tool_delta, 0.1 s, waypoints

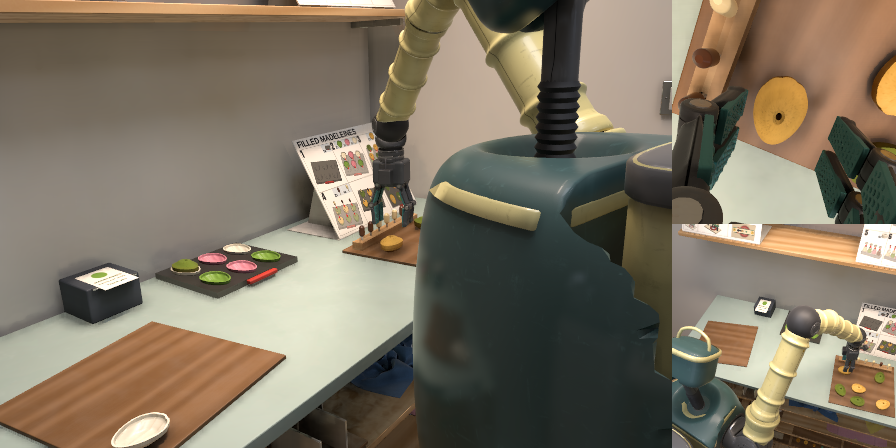R 121 420 1415, 0 100 0, 90 0 -44, 66. Base. Camera 514, -1 29 96, 100 5 0

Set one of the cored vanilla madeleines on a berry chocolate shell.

R501498512500500500500 B500500500
